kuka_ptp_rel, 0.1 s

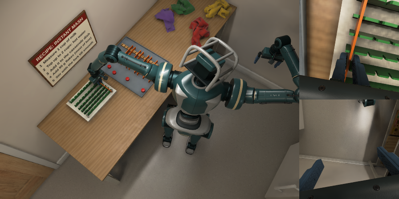R joints 6 115 17 117 124 -98 32, 313 -365 1161, 0 0 -100, 0 100 0, 110. L joints -4 116 -86 81 2 35 158, 62 705 850, 0 0 -100, -92 38 0, 14. Torso joints 401. Base. Camera -610 72 2379, 38 14 -91, 27 -96 -3

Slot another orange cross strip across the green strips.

R: PTP_REL {A1 0.07, A2 -0.10, A3 -0.07, A4 -0.01, A5 -0.07, A6 -0.04, A7 -0.04}
L: PTP_REL {A1 0.06, A2 1.43, A3 -0.16, A4 0.78, A5 0.18, A6 0.63, A7 -0.13}
